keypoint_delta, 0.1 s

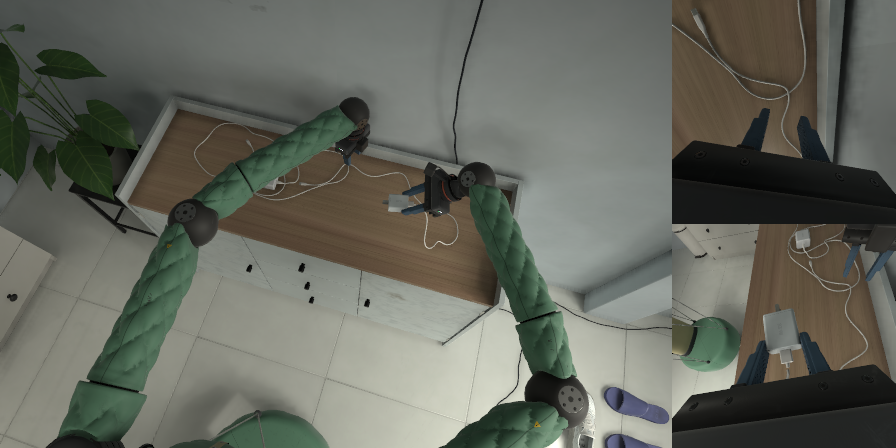R 169 1095 536, -70 71 7, 10 0 99, 44. L 24 1186 743, 0 100 0, 61 0 79, 40. Camera 2011, -2 92 40, 100 2 0

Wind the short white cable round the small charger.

R518495487500499514501499494 L507509498500501500496500502
